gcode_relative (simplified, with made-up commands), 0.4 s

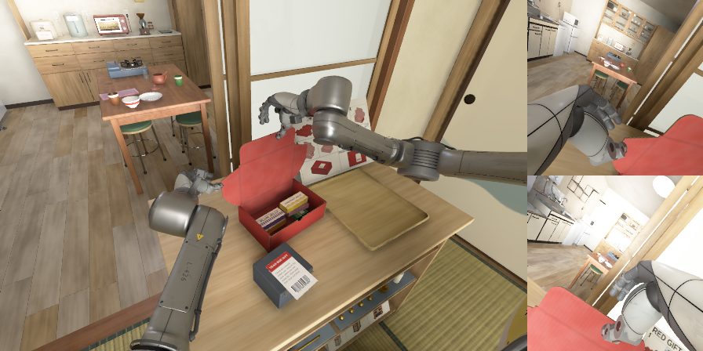R 753 67 329, 41 4 -91, 91 9 41, 49, tips 13 18 134, 26 83 136, 7 84 135, -11 43 71. L 737 273 220, 26 -83 -50, -95 -30 0, 30, tips 15 -28 134, 25 -74 136, 6 -73 135, -11 -44 71. Base. Camera 195 460 667, 67 -44 -60, -54 -84 1

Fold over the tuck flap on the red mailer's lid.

T1 G91 G1 X-0.2 Y1.7 Z-9.9 A-0.1 B1.2 C0.3 S46.2
T1 M100 (thumb) 0.9 2.9 -0.3
T1 M100 (index) 0.0 -4.0 0.0
T1 M100 (middle) 0.0 -3.0 0.0
